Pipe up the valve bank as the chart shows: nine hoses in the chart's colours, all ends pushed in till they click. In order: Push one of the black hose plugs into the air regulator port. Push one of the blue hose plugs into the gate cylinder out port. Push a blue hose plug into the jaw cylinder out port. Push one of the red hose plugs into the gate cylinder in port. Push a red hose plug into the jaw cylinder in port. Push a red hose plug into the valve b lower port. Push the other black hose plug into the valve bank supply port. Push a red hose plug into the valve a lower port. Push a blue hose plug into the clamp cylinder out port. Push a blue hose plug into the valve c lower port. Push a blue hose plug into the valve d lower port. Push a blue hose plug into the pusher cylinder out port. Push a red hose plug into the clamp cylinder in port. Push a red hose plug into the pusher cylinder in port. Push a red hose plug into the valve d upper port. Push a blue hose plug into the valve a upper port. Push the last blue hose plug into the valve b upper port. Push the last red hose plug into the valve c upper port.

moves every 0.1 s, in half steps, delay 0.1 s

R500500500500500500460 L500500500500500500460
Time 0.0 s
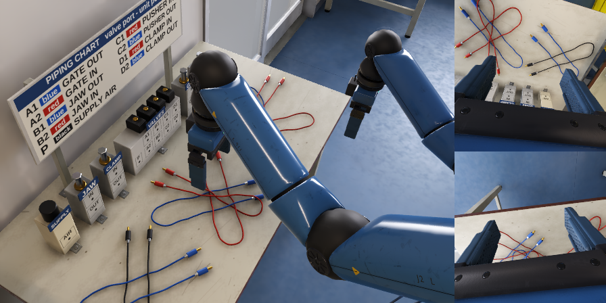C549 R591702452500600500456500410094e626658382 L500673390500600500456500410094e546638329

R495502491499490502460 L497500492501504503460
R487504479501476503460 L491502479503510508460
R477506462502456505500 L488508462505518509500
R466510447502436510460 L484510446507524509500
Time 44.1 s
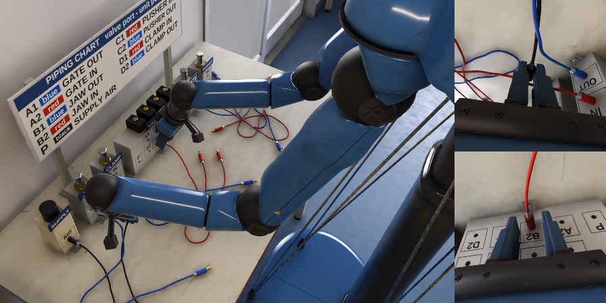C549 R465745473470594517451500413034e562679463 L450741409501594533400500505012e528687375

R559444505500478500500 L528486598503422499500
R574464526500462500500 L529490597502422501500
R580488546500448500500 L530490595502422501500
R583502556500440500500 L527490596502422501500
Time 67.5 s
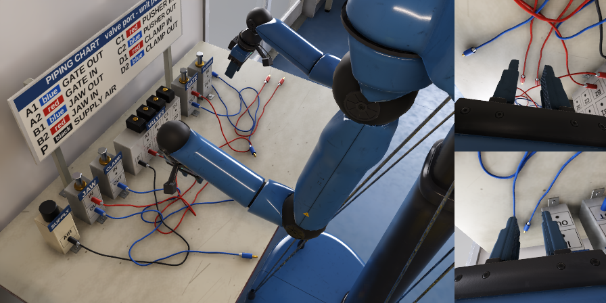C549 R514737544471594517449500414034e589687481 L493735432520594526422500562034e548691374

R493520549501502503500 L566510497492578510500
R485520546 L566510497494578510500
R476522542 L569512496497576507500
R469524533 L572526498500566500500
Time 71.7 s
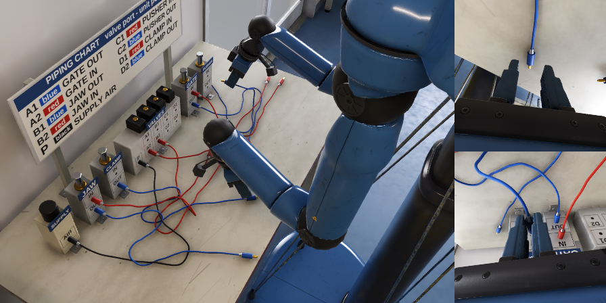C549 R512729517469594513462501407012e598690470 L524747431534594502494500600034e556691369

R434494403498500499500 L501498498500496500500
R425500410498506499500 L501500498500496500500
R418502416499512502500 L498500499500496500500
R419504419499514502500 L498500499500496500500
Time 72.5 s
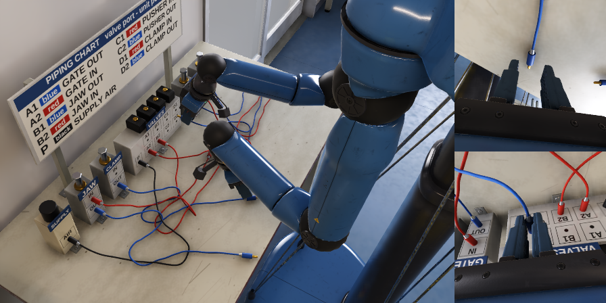C549 R479734481471594517452500413012e577686466 L524747430534594504488500599034e557691368

R478578506
R488554508 L502500501500498500500
R495526507
R499508502 L501500498
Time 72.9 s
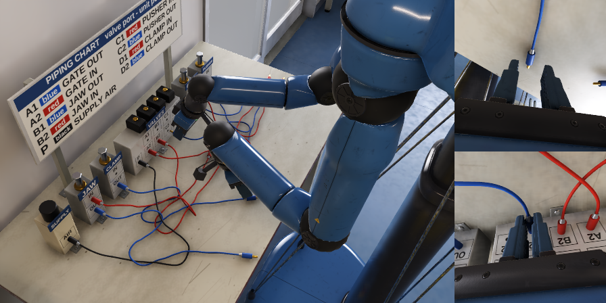C549 R475749481470594517451500413012e571683466 L524747430534594505486500599034e557691368

hold
hold
R494500504 L502508501
R488500508 L506516500
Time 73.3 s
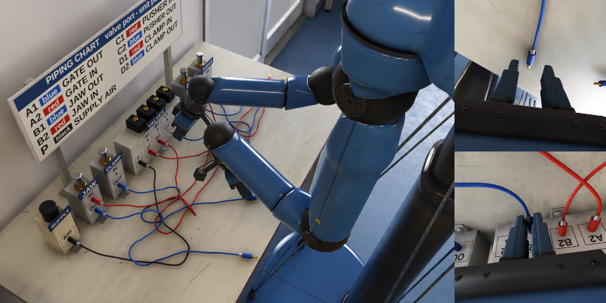C549 R474749481470594517451500413012e571683466 L524748430534594505486500599034e557691368

R483500510 L508520501
R480498511 L508524501
R480498511501500503500 L507526499
R478496512502500505500 L506524500
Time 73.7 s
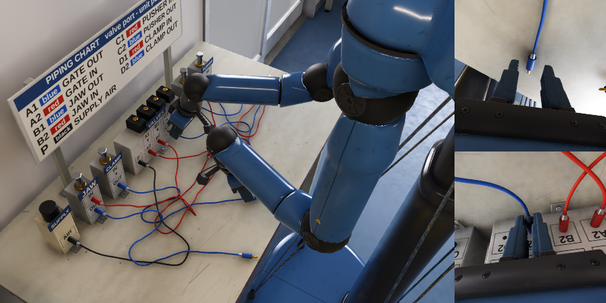C549 R471750483470594516451500413012e568681467 L526752430534594505486500599034e557691367

R475496513 L506522502
R472494516504502506500 L504520502
R472492516 L499518502
L497512503
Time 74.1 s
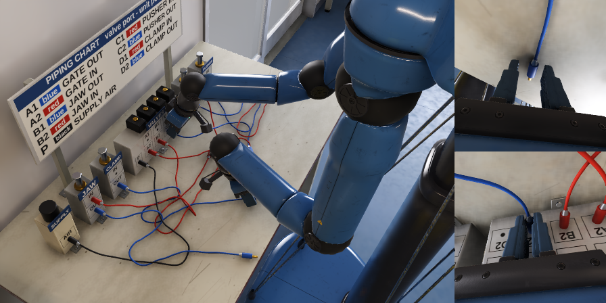C549 R470750484471594517451500413012e565680467 L527757430534594505486500599034e558691367

R489494506500500504500
R498496499501500503500
R501496498501500503500 L499500502500500500473
hold
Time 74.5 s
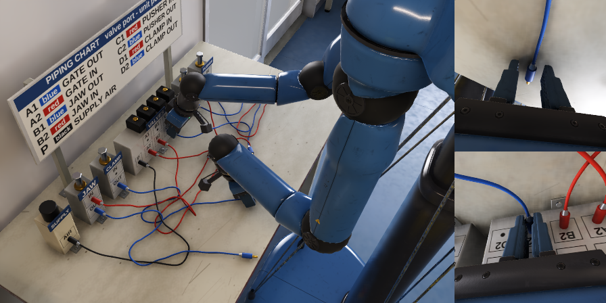C549 R470750484471594517451500413012e565680467 L527758431534594505486500599034e557691367

hold
hold
hold
hold
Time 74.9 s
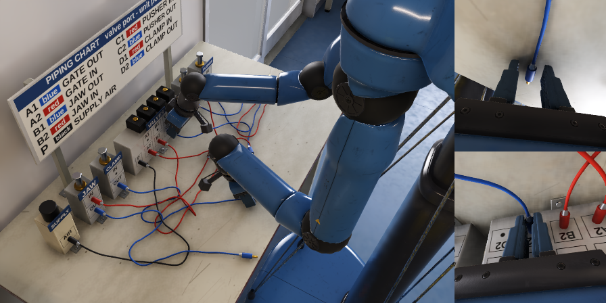C549 R470750484470594517451500413012e566680467 L527758431534594505486500599034e558691367

hold
hold
hold
hold
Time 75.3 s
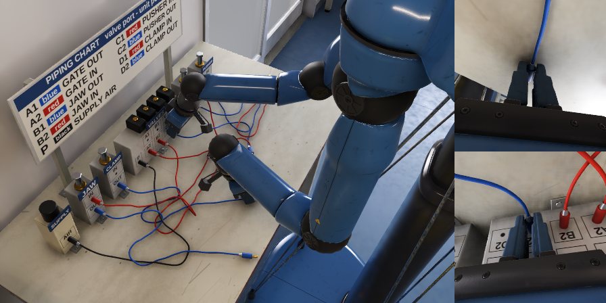C549 R470750484470594517451500413012e566680467 L527758431534594505486500599012e558691367

hold
hold
R500498500
hold
hold
hold
R500500500
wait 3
R500500500500500500522
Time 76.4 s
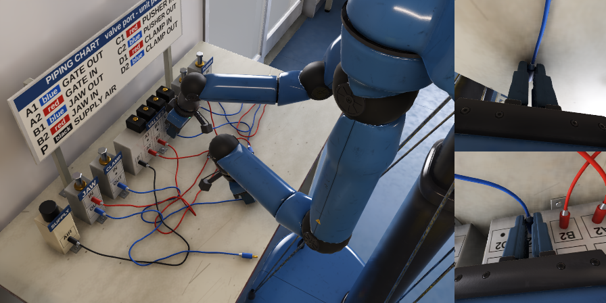C549 R470750484470594517451500413012e566680467 L527758431534594505486500599012e558691367

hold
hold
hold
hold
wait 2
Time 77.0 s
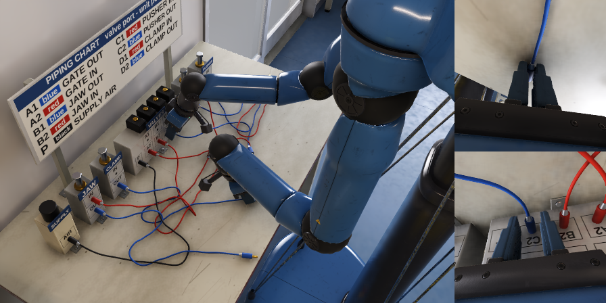C549 R470750484470594517451500413034e566680467 L527758431534594505486500599012e558691367

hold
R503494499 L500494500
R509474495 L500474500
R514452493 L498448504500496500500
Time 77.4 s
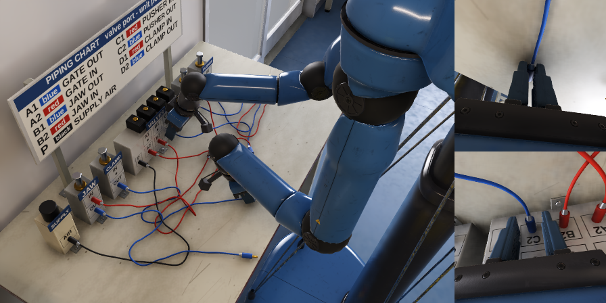C549 R470747484470594517451500413034e567681467 L527755431534594505486500599013e558691367

R525428491500502500500 L490424518500480500500
R535416499499506497500 L479418535500460500500
R553434529498516495500 L466442555501438498500
R565460562496528494500 L456472570501422498500
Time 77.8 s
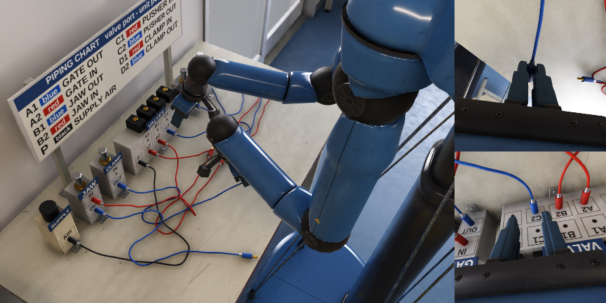C549 R476733484471594517448500415034e572683466 L523741436531594513464499593012e557691368

R570484581496536494500 L453484576498416499500
R571498590494540493500 L451484575500416500500
R570502592494540493500 L450484573502416501500
R569502589494538493500 L451486571500416500500
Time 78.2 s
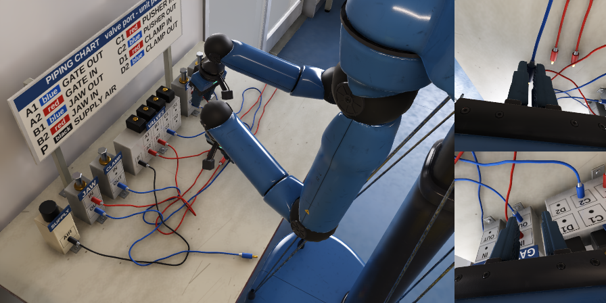C549 R492729502480596520427499432034e579686470 L512737453518594529415500553012e552691373

R569508589494538493500 L449484570500416500500
R562520586493536495500 L450484568502414501500
R537546574495526496500 L450484568502414501500
R513566557499514497500 L448484567500416500500
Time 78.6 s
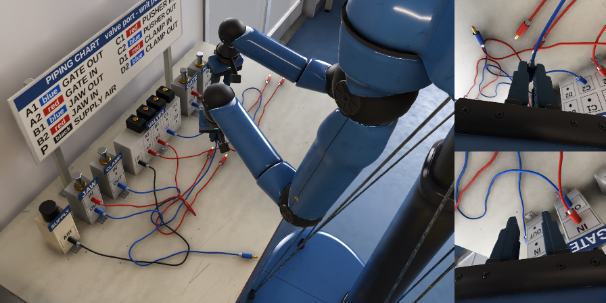C549 R506733521490598519411499455034e583687475 L501734468497594534400500490012e548690381

R500562537501506498500 L449484565500416500500
R496544520 L450488564500414500500
R495520507 L450498564500416500500
L452516558502426501500
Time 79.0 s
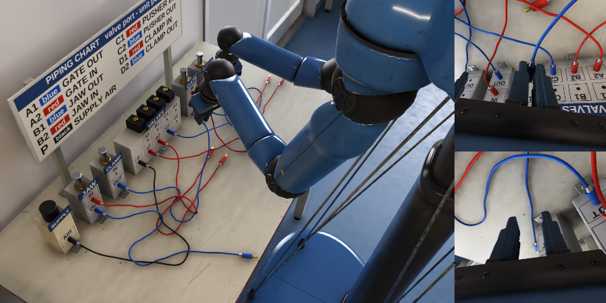C549 R506745528492598519409500459034e581686478 L489731483477594525427500432012e541686396

L459556541502452501500
L468586526500478500500
L478576510
L488550504
